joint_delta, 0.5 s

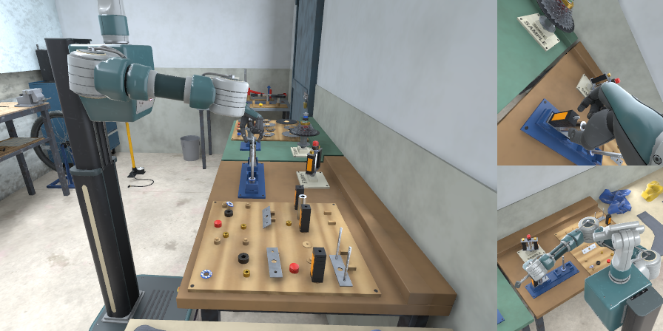R joints 80 -6 -94 97 44 -106 90, 444 181 116, 2 -25 -97, 100 7 0, 20, tips 15 23 124, 15 72 125, 6 44 74, -10 40 66, -21 40 58. Torso joints 728. Base. Camera 498 -869 440, -6 92 -38, 100 7 1

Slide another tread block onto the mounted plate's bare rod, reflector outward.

R616604524584632487588499t500500500i500499500m500500500l500499501 B500500500
